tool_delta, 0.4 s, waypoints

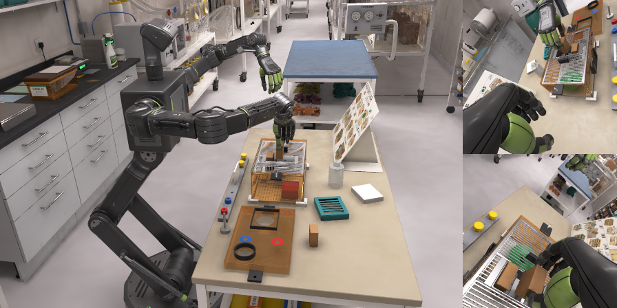R 149 658 1430, -1 100 2, 19 -2 98, 40, tips 15 20 124, 21 75 125, 4 75 125, -13 70 121, -28 72 109. L 134 553 1774, 0 100 0, -48 0 87, 31, tips 15 -24 125, 21 -70 126, 4 -70 125, -12 -70 122, -28 -73 109. Base. Camera 1665, -2 44 90, 100 5 0

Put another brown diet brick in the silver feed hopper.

R499500521499500499485t501515497i500491499m500495499l500500500 L500500500500500500499t500500500i500501500m500499500l500500500 B500500500
